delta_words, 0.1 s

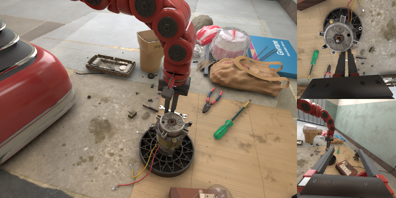R -110 183 0, 76 7 65, 65 -21 -73, 80. L 76 427 377, -1 100 1, -97 -1 25, 6. Camera 572, 2 70 71, 100 -2 0

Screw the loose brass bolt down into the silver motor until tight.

R right 0 tipaway 0 L right 1 up 1 near 1 cw 7 open 15
